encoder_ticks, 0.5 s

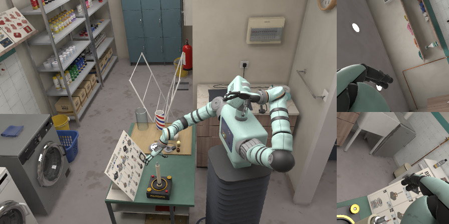R joints 48 28 -39 106 67 -109 79, 486 -65 1140, -1 0 -100, 97 26 -1, 81, tips 13 -31 89, 18 110 90, 3 110 91. L joints 159 93 -53 126 138 -133 53, 156 258 1711, 81 54 -21, -58 69 -44, 81, tips 13 10 103, 18 -89 104, 3 -90 105. Torso joints 447. Base. Camera 548 1127 2340, -11 -81 -57, -98 17 -6
2589,2369,1600,3253,2806,806,2942,81,13,-31,89,18,110,90,3,110,91,3858,3104,1439,3481,3621,539,2647,81,13,10,103,18,-89,104,3,-90,105,447,0,0,2048

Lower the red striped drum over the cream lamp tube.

2515,2467,1647,3329,2817,817,2944,81,13,-19,99,18,92,103,3,95,102,3859,3103,1439,3481,3621,539,2648,81,13,10,103,18,-89,104,3,-90,105,447,0,0,2048
